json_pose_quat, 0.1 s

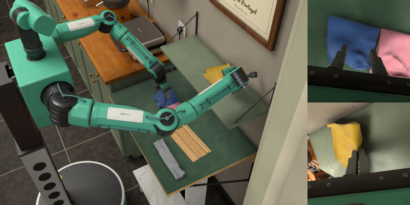R 835 -280 345, 25 65 -72, -1 -74 -67, 3. L 670 38 69, 25 0 -97, 0 -100 0, 47. Base. Camera 25 -1251 1504, 28 63 -72, 89 -45 -5
{"right": {"position": [0.835, -0.280, 0.345], "rotation": [0.355, -0.926, 0.048, -0.117], "gripper": 0.003}, "left": {"position": [0.670, 0.038, 0.069], "rotation": [0.002, -0.992, 0.001, -0.128], "gripper": 0.047}, "base": [0.000, 0.000, 0.000]}

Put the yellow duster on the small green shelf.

{"right": {"position": [0.833, -0.282, 0.344], "rotation": [0.356, -0.926, 0.047, -0.116], "gripper": 0.000}}
